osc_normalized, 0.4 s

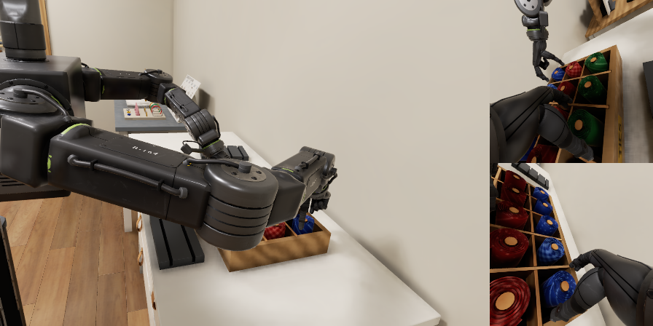R 627 -120 83, 0 0 -100, 70 71 0, 74, tips 12 -4 105, 20 82 106, 6 84 105, -8 34 54, -18 34 48. L 467 34 83, 0 0 -100, -72 70 0, 78, tips 13 6 105, 20 -86 105, 5 -85 105, -8 -34 53, -18 -33 48. Base. Camera 199 -705 488, 36 86 -36, 93 -36 9

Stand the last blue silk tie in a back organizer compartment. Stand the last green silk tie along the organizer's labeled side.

[-0.213, -0.209, 0.353, -0.002, 0.003, -0.106, -0.86, 0.000, 0.000, 0.000, 0.000, 0.000, 0.000, 0.000, -0.012, 0.001, 0.000, 0.000, 0.000, 0.000, -0.003, 0.012, -0.055, 0.300, 0.347, -0.002, -0.002, 0.097, -0.84, 0.000, -0.009, 0.000, 0.000, 0.020, 0.003, 0.000, 0.021, 0.001, 0.001, 0.000, 0.013, 0.004, -0.001, 0.009, 0.000, 0.000, 0.000]
